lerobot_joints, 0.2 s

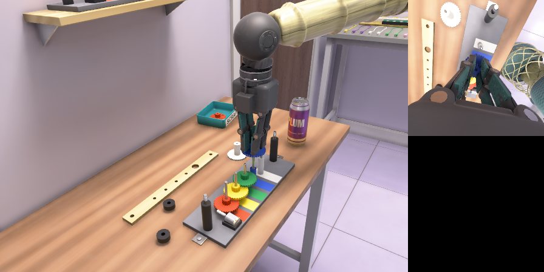R joints 126 30 70 106 -60 -82 -31, 665 -20 122, 0 0 -100, -99 -16 0, 13. Torso joints 399. Camera 294 456 488, 65 -57 -50, -69 -72 -6
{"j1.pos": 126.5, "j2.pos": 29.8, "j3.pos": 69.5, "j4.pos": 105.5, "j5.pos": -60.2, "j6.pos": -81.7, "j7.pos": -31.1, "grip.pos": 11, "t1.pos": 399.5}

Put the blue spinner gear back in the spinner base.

{"j1.pos": 126.2, "j2.pos": 29.7, "j3.pos": 69.2, "j4.pos": 105.8, "j5.pos": -60.3, "j6.pos": -81.3, "j7.pos": -30.9, "grip.pos": 0, "t1.pos": 399.4}
